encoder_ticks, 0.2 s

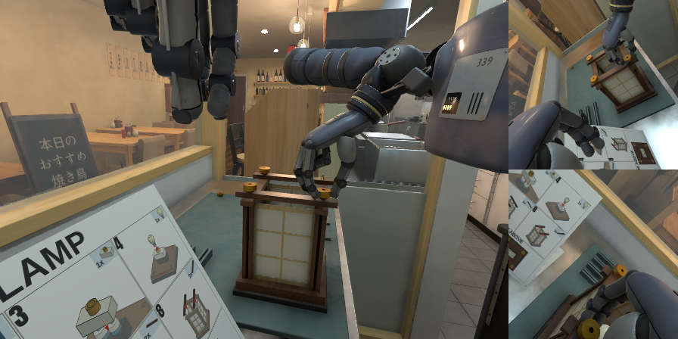R joints 93 2 -97 119 56 -99 117, 383 85 239, -1 1 -100, 100 -1 -1, 17, tips 14 29 124, 23 61 125, 6 62 125, -10 43 56, -22 42 51. L joints 88 60 -64 72 119 -102 -69, 521 369 384, 0 0 -100, 0 100 0, 20, tips 15 -29 124, 24 -65 125, 6 -64 125, -10 -40 66, -21 -39 60. Torso joints 761. Base. Camera 482 520 380, 4 -97 -24, -100 -5 2
3101,2067,946,3397,2687,918,3377,17,14,29,124,23,61,125,6,62,125,-10,43,56,-22,42,51,3050,2735,1315,2867,3398,886,1263,20,15,-29,124,24,-65,125,6,-64,125,-10,-40,66,-21,-39,60,761,0,0,2048

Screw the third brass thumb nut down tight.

3082,1976,948,3290,2789,770,3631,3,16,44,120,22,55,123,6,55,122,-11,42,57,-21,41,51,3040,2739,1314,2875,3398,895,1260,20,15,-29,125,23,-64,126,6,-64,125,-10,-40,65,-21,-39,59,768,0,0,2048
